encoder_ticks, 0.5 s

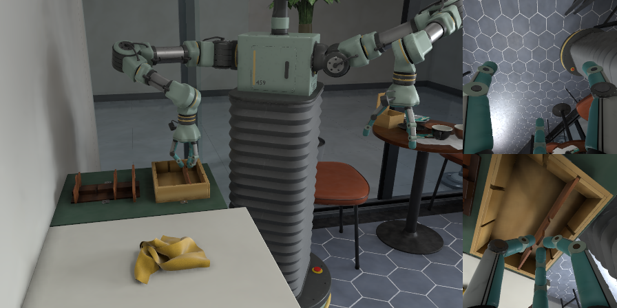R joints 96 51 -123 134 -132 82 122, 346 -239 84, 1 -3 -100, -52 85 -3, 14, tips 0 -17 145, 11 8 144, -11 8 144. L joints -11 117 4 121 -94 83 -83, 346 428 262, 0 0 -100, 0 -100 0, 142, tips 0 82 147, 71 -41 147, -71 -41 147. Torso joints 401. Base. Camera 1609 361 641, -89 -30 -35, -33 95 0
3145,2623,648,3573,549,2975,3432,14,0,-17,145,11,8,144,-11,8,144,1925,3379,2094,3426,975,2995,1108,142,0,82,147,71,-41,147,-71,-41,147,401,0,0,2048

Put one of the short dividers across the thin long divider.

3240,2743,625,3433,684,2966,3137,27,0,-21,146,19,11,147,-17,11,146,1924,3379,2095,3426,975,2994,1108,142,0,82,147,71,-41,147,-71,-41,147,401,0,0,2048
